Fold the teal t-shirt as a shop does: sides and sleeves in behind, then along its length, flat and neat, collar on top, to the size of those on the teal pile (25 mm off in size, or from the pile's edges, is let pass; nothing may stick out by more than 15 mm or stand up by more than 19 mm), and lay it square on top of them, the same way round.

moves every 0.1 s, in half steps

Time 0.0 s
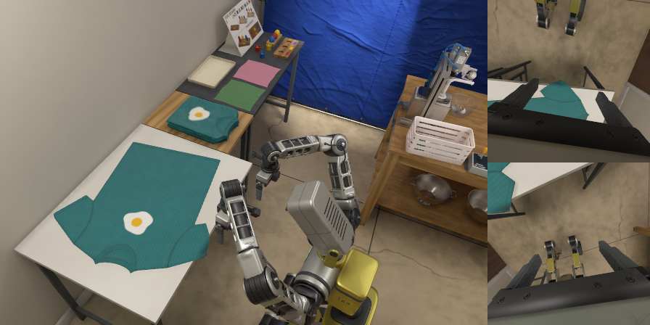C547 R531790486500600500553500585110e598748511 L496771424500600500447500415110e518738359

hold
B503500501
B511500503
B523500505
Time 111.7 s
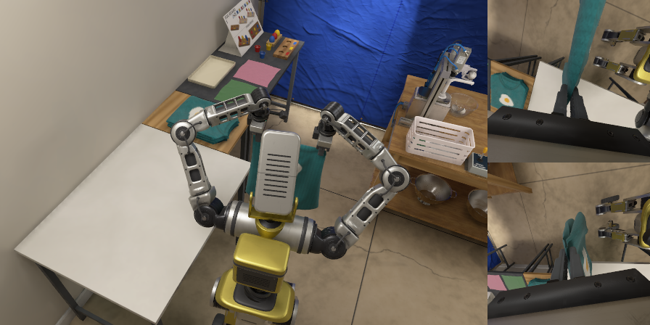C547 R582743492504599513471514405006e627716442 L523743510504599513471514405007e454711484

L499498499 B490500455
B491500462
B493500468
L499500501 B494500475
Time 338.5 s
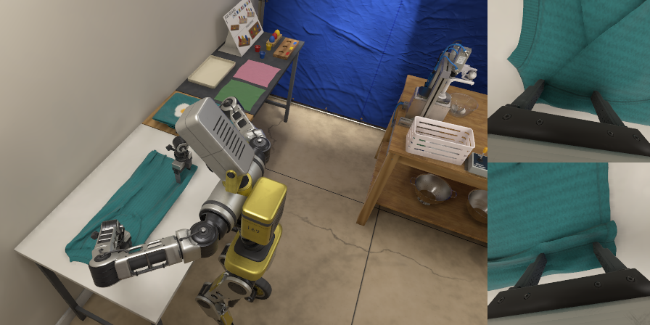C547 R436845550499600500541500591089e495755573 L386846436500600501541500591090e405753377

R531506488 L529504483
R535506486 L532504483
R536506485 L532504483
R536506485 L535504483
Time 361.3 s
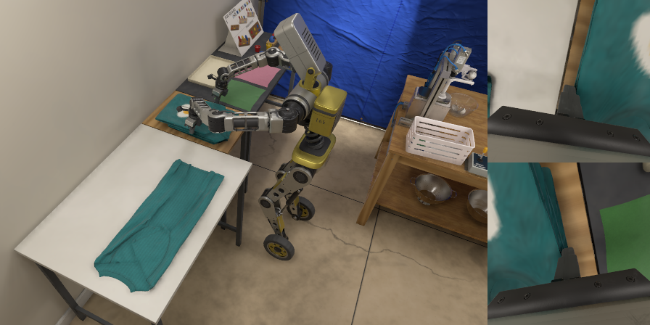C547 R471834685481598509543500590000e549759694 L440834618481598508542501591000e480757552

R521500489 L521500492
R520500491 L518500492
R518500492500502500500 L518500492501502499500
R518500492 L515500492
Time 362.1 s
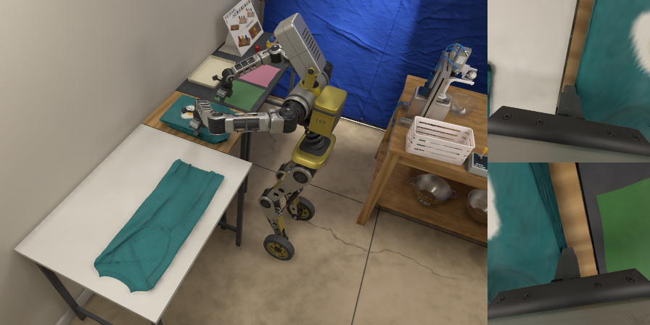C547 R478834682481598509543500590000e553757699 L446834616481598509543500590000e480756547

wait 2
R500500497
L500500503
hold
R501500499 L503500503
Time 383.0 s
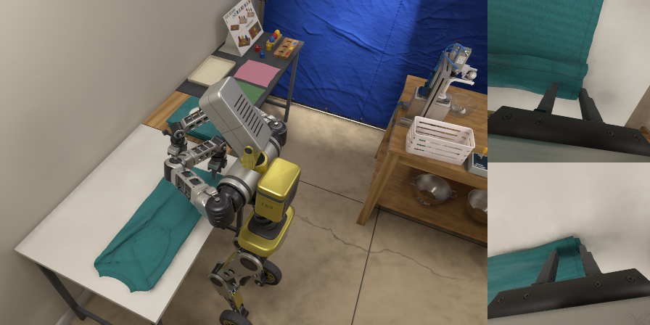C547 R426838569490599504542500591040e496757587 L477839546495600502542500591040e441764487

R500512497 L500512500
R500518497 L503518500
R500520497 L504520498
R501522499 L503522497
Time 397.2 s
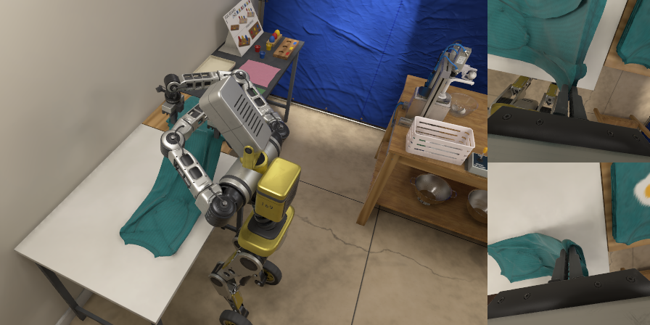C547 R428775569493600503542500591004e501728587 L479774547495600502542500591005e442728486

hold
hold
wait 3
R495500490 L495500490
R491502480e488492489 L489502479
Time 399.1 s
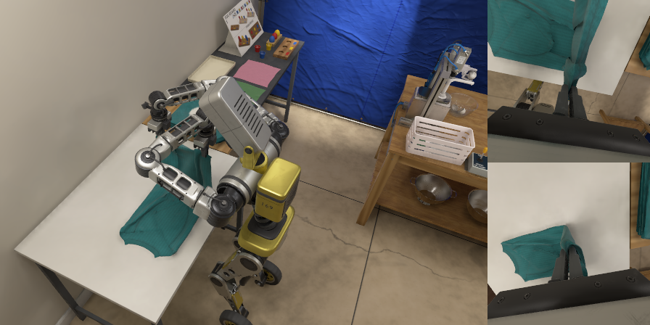C547 R417779544493600503542500591004e485728573 L466778520495600503542500591005e423730463

R486504471 L486504468
R489502476 L489504476
R494502486 L494502486
hold
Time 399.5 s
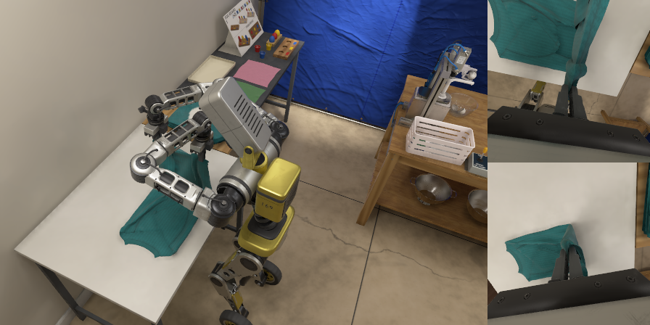C547 R414779538493600503542500591004e482729569 L464778515495600503542500591005e421731458

hold
hold
hold
R502500504 L501500501 B500500501
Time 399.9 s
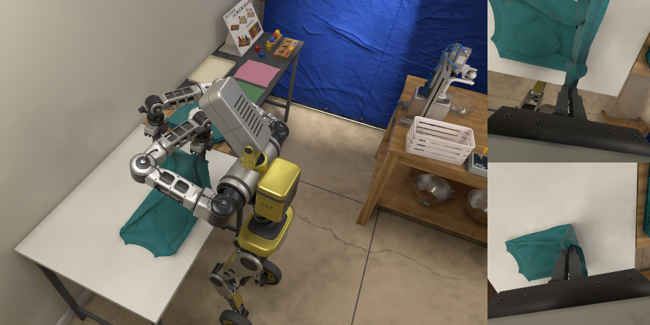C547 R414779538493600503542500591004e482729569 L464778515495600502542500591005e421731458

L501500501500502500500 B500500502
R502500504 L500498503 B500500504
R503500503 L500498503 B500500506
R503500506500502500500 L503500503 B500500508
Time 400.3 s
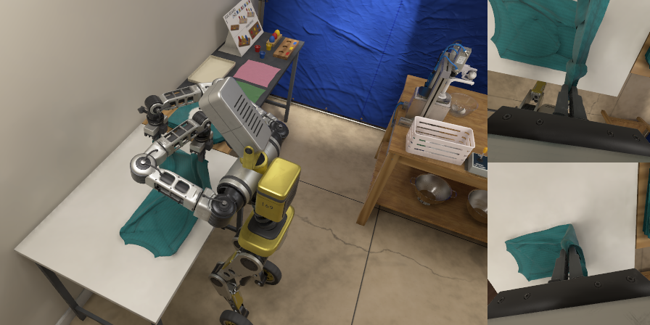C547 R414779538493600503541500591004e482729570 L464778515495600502542500591005e421731458

R504498507 L504500504500502500500 B500500509
R506498511500502500500 L504500507500504500500 B500500511
R509500514500504500500 L504500507500504500500 B500500512
R509500517 L506500508500504500500 B500500514
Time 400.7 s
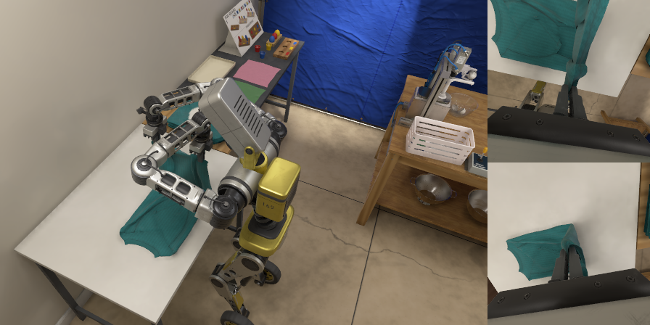C547 R413779537493600503540500591004e480729570 L463778514495600502541500591005e422731456

R510500518500504500500 L507500510500504500500 B500500515
R512500519501506499500e513492512 L507500510500504500500 B500500516
R513500521501506499500 L507500512500506500500 B500500517
R513498524500506500500 L509500514500506500500 B500500519
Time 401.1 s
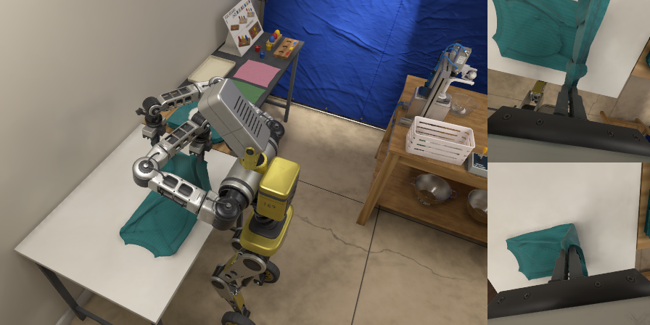C547 R413779536494600503540500592004e478728571 L463778513495600502540500592005e424731453

R514500526500506500500 L509500514500506500500 B500500520
R515500528500506500500 L510500515500508500500 B500500521
R517500529500508500500 L510500515500508500500 B500500521
R518500531500508500500 L512500517500508500500 B500500522
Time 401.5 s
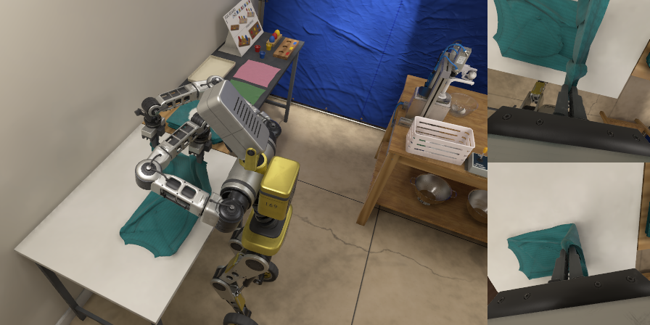C547 R412779535493600503539500592004e476728573 L462778513495600502539500592005e427731451

R518500533500508500500 L512500517500508500500 B500500523
R518500533500508500500 L513500518500508500500 B500500524
R518500533500510500500 L512498519500508500500 B500500524
R520500535500510500500 L512498519500510500500 B500500525
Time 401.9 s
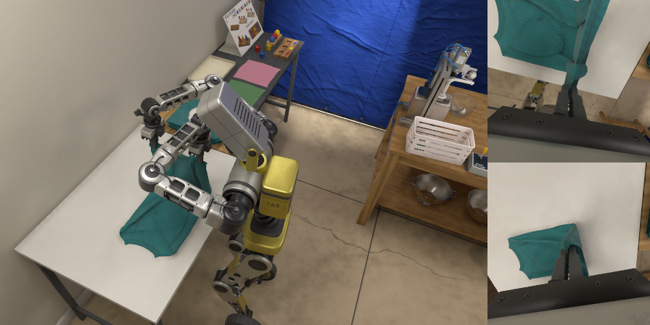C547 R412779534493600502538500592004e473728575 L462778512495600502538500593005e430731449

R521500536501510499500 L513500521500510500500 B500500525
R522500537501508499500 L513500521500510500500 B500500525
R522500537500508500500 L513500521500508500500 B500500525
R522500537500510500500 L513500521500510500500 B500500525
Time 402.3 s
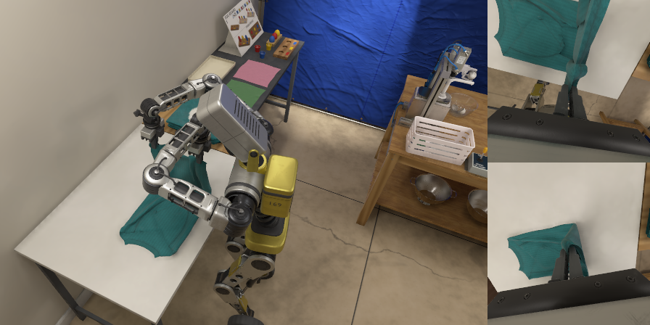C547 R412779534493600503537500593004e471728578 L462778512495600502538500593005e434731446

R520498538500510500500e528494526 L515500519500510500500 B500500525
R520498538500510500500 L515500519500510500500 B500500525
R522500537500510500500 L513500521501510501500 B500500524
R522500537500510500500 L513500521501510501500 B500500524
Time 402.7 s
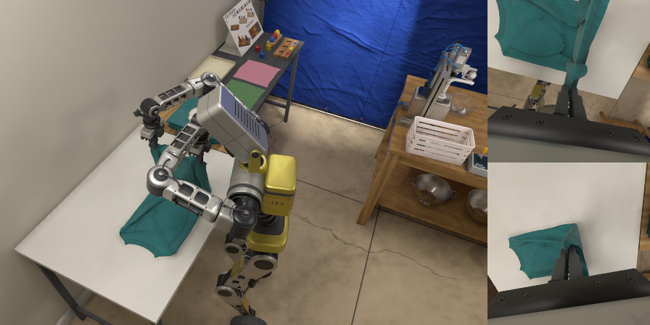C547 R411779533493600502538500593004e469728580 L462778512495600502538500593005e438731444

R520500538500508500500 L513500521500508500500 B500500523
R518500536501508499500 L513500521500508500500 B500500523
R520500535501510499500 L512500519500510500500 B500500522
R520500535500510500500 L513498518500510500500 B500500521
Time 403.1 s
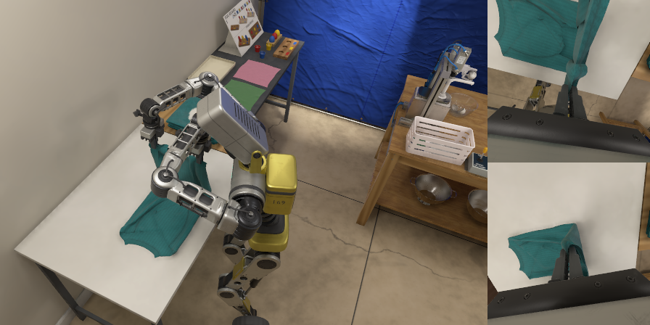C547 R411779533494600503538500593004e467729582 L462779512495600502538500593005e441731443

R520500535500508500500 L513498518500508500500 B500500520
R518500533500508500500 L512500519500508500500 B500500519
R518500531500508500500 L510500518500508500500 B500500518
R517500529500508500500 L510500515500508500500 B500500517
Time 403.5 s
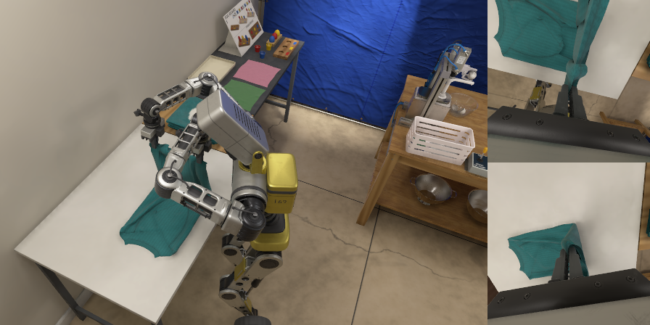C547 R412779534493600502538500592004e466730584 L462778512495600502538500592005e444730443

R515500528500506500500 L510500515500506500500 B500500515
R514500526500506500500 L510500515500506500500 B500500514
R513500524501506499500 L509500514500506500500 B500500513
R513500521501506499500 L507500510500506500500 B500500511
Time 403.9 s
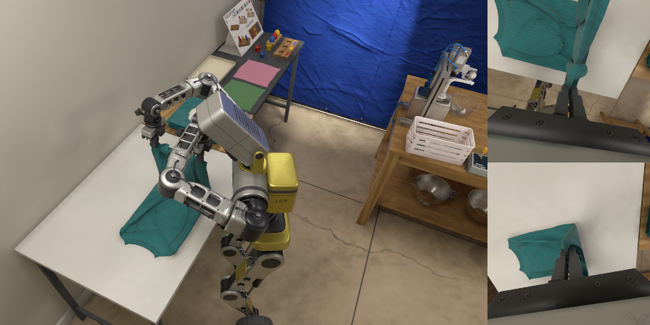C547 R412779535494600503539500592004e465732585 L462778513495600502539500592005e447730442

R512500519500504500500 L507500510500506500500 B500500509
R510500518500504500500 L507500510 B500500508
R508500515500504500500 L506500508500504500500 B500500507
R506500511 L504500507 B500500505
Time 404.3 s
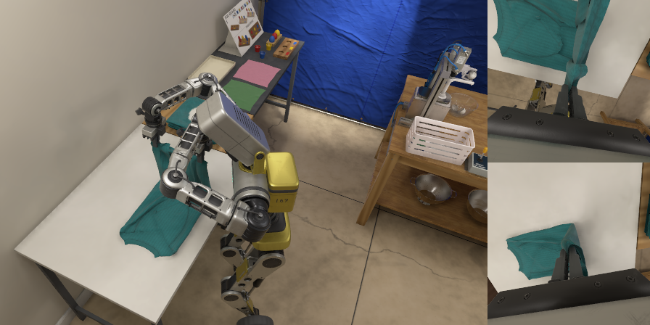C547 R413779536494600503539500592004e466733586 L463778513495600502540500592005e449730442

R505500510501502501500 L503500506500502500500 B500500503
R505500510501502501500 L503500506500502500500
R504500507500502500500 L503500503
R503500506 L501500501500502500500
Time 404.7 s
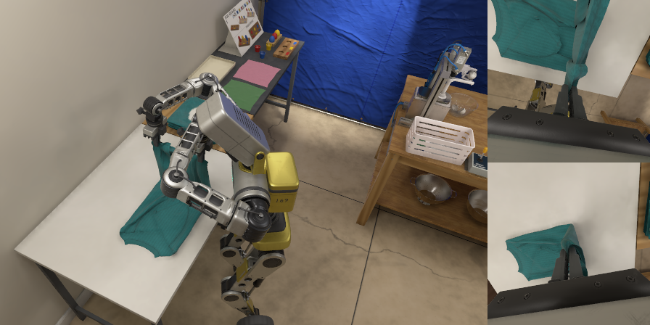C547 R413779537493600503540500591004e467733587 L463778514495600502540500592005e449730443

Re504492501 L501500501
hold
hold
hold
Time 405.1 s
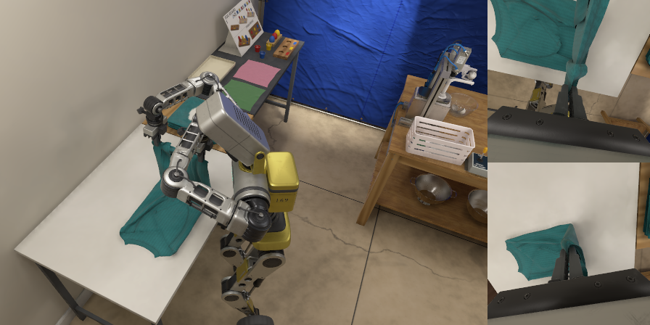C547 R414779537494600503540500591004e467732587 L463778514495600502541500591005e449730443

hold
R497502492 L497502492
R492506482 L492506482
R489508476 L488510475
R488510475 L488510475
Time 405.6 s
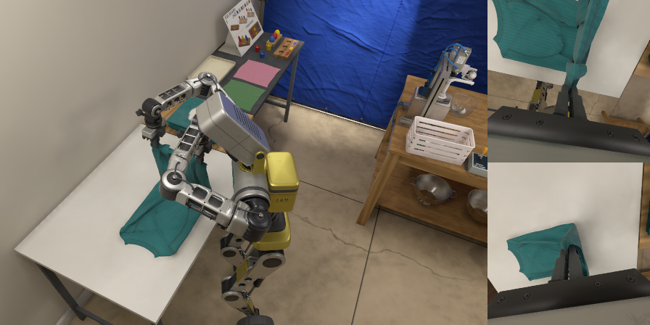C547 R412780534494600503540500591004e465732585 L462780511495600502541500591005e448731440

R489512473 L488510472
R486514471500502500500 L488512469
R486514468 L486514468
R486516468 L486516468
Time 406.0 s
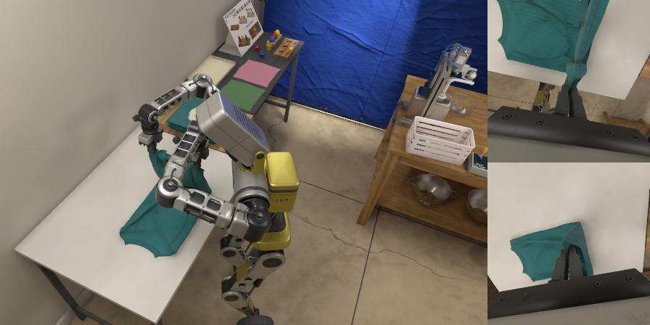C547 R410783528494600503541500591004e460732581 L459782505495600502541500591005e445732434

R485516467 L485518467499502499500
R483520465 L485520467
R485522464 L483522465
R485524464 L483524462
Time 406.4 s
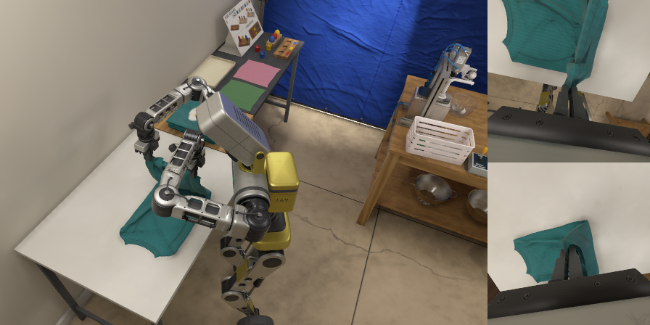C547 R406787521494600503541500591004e454732576 L456787498495600502542500591005e443735426

R483526465 L483526462
R482528464 L483530462
R483532462e475504468 L483532462
R485534464e476504467 L483534462
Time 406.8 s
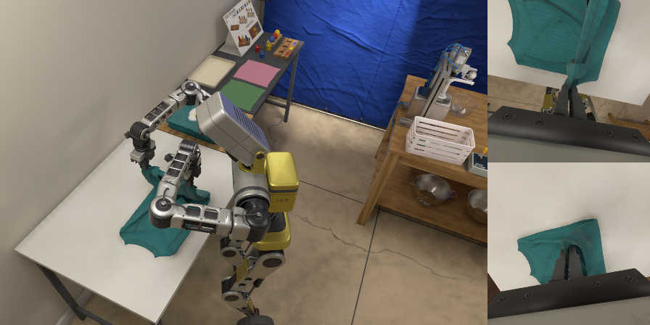C547 R403794513494600503541500591004e449733569 L452793490495600502542500591005e442739418

R485534464 L483536462
R482534464 L483536465
R482534464 L483536465
R483536465 L485536464
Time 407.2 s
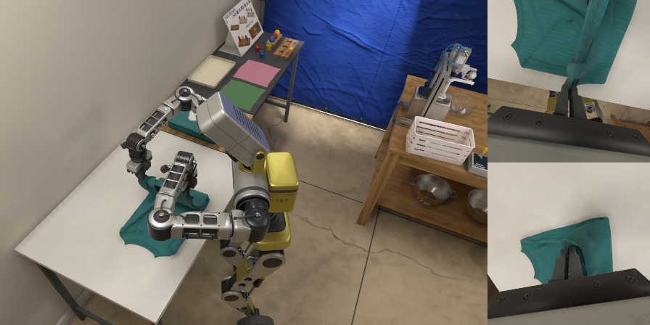C547 R399801505494600503541500591004e444736562 L449801482496600502542500591005e442743410

R483536465 L485536464
R485536467 L483536465
R485536467 L485536467
R486536468 L486536468
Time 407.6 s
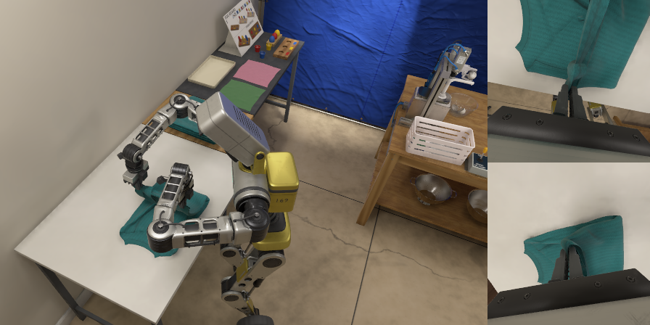C547 R396809498494600503541500591004e440740555 L446808475496600502542500591005e443747402

R488536469 L485536469
R486534471 L486536471
R486534474 L488534472
R488534475 L488534475
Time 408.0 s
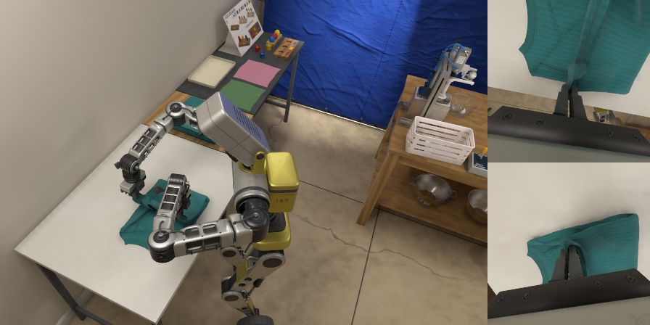C547 R393816492494600503541500591004e437745547 L443816468496600502542500591005e444751396

R489532476 L489534476
R489532479 L491532478
R491530480 L491530480
R492528482 L490528482
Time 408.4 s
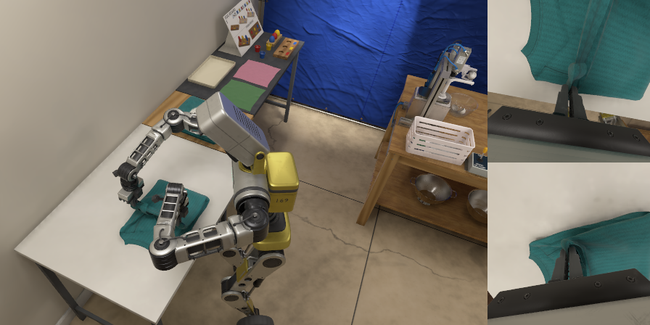C547 R391823487494600503541500591004e435749542 L441823464496600502542500591005e446755392

R491526483 L491526480
R492524485 L494524483
R494522486 L494522486
R495518487 L494520489
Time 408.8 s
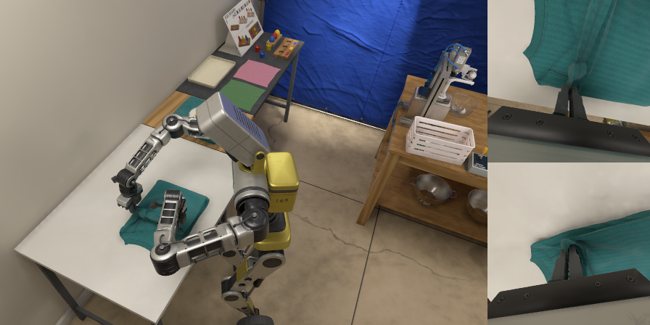C547 R389828484494600503541500591004e434752537 L439828460495600502542500591005e447758389

R496512493 L498512493
hold
R500500500 L500500500
hold
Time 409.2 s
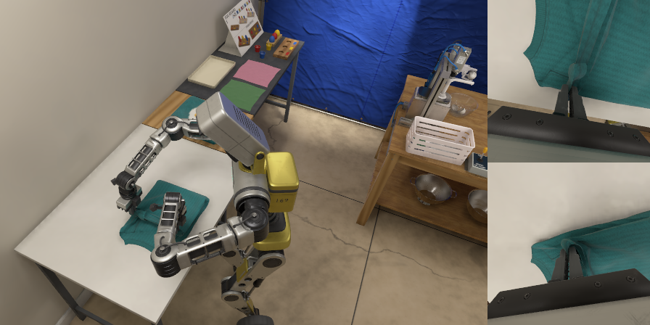C547 R389830483494600503541500591004e434754536 L439830459495600502542500591005e447758388

hold
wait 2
R497506497 L498506496
R496516493 L496516493
R497524489 L494524489
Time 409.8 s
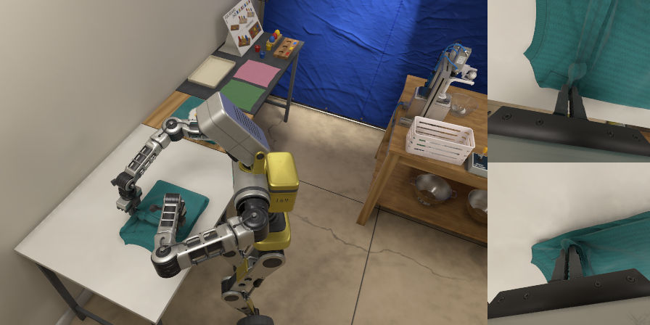C547 R388831482494600503541500591004e434755535 L438831459495600502542500591005e448759388

R497528486 L494526489
R497530486 L495530487
R495530487 L495532487
R497530489 L494532489
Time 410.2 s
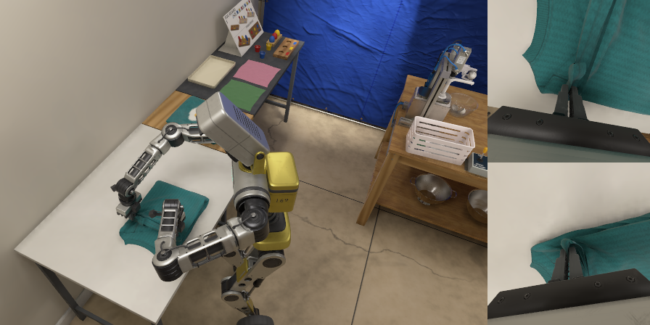C547 R388838479494600503541500591004e434759530 L437838456496600502542500591005e449762386

R497530489 L494530489
R498528490 L497524492
R497520492500500500514 L497520492501500501513
R495512490 L495514490
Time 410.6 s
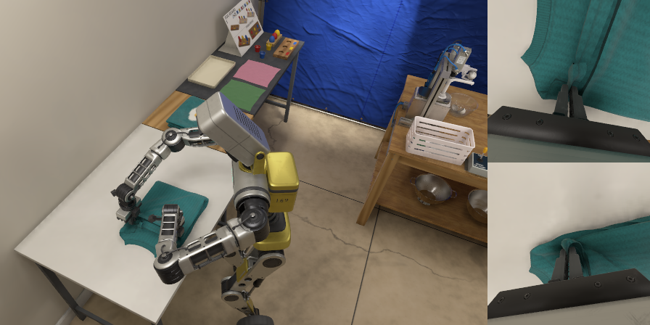C547 R387843477494600503541500591012e435762527 L436843454495600502542500591013e450765385

R495508487500500500522 L494508486500500500521
R494504486 L492502485
R492504485500500500516 L494502483499500499516
R492502482 L492504482
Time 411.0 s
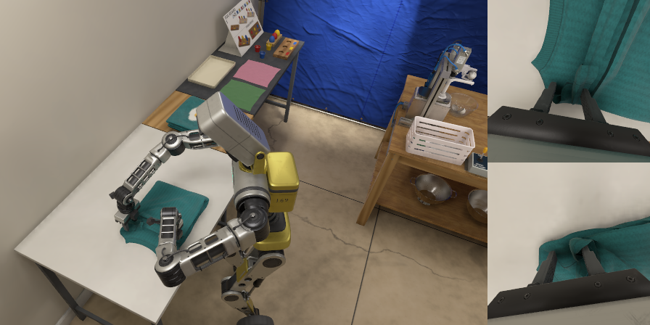C547 R386843474494600503541500591050e435764522 L435843451495600502542500591050e451765383

R494502483 L494504483
R495502490499500501497 L495502487
hold
R499502499
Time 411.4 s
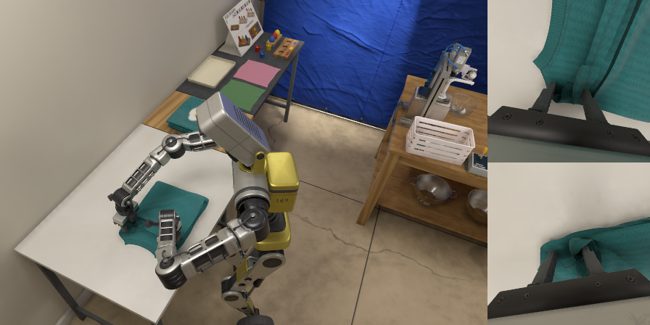C547 R385843472493600504541499591048e435764520 L434843449496600503542499591050e452764381

hold
hold
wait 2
R499504499499500499503
hold
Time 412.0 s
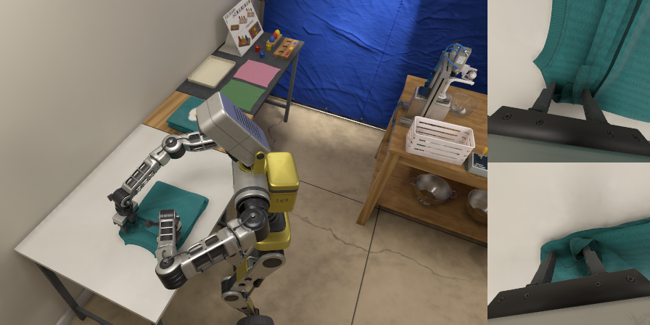C547 R385843472494600503541500591051e435764519 L434843449496600503542500591050e452764381

R500502500
R500502500499500501497
hold
hold
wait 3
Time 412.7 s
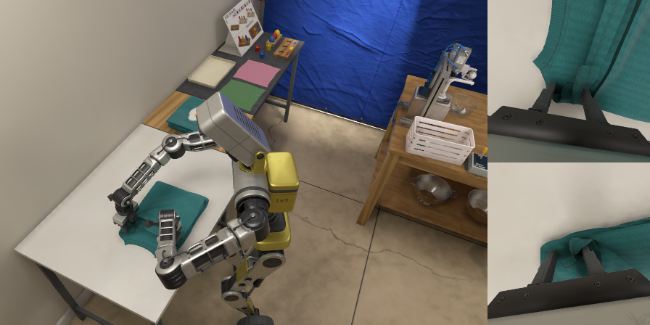C547 R385843472493600503541500591048e435764519 L434843449496600503542500591050e452764381

R499500499500500500503 L498502496
R497500494 L497500494
R496500493 L497500492
R496500493 L497500492
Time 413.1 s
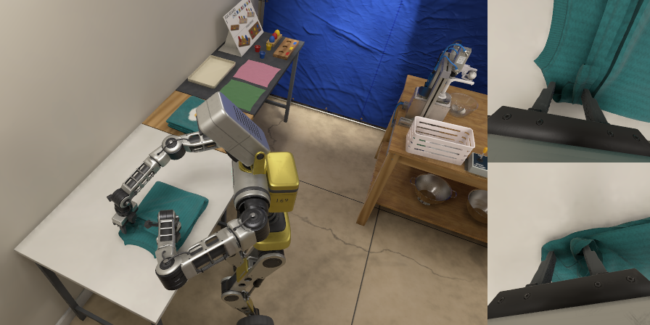C547 R384843471494600504541499591051e436764518 L433843448496600502542500591050e452764381

R495500490 L495500490e500490497
R497500489 L495500490
R495500490 L494500489
R495502490 L495502490
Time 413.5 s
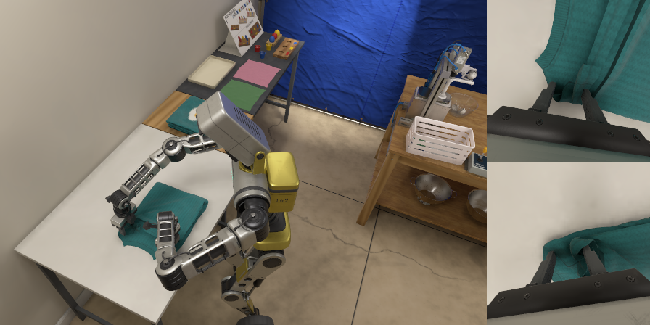C547 R383843469494600503541500591051e436765515 L432843446496600502542500591050e452763380

R494502489 L495502490
R495502490 L495502490
R497500492 L495500490
R496500493 L496500493
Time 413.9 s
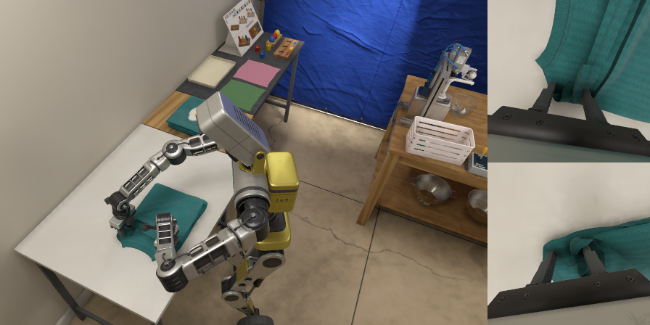C547 R383843467494600503541500591051e437765512 L431843444496600502542500591050e453762378

L498502496
R499502499
hold
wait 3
R499502499
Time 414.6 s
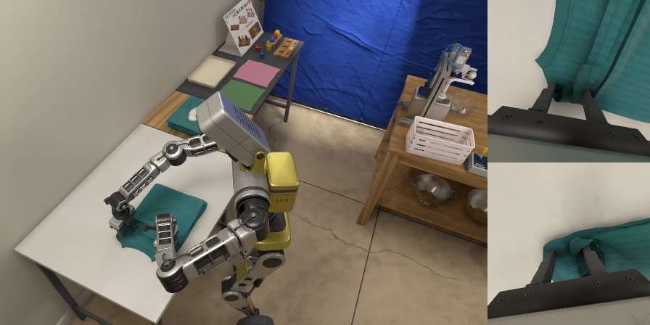C547 R382843467494600503541500591051e437766511 L431843444496600502542500591050e453762378

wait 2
R500502500
hold
L499500499
R499492499 L499492499
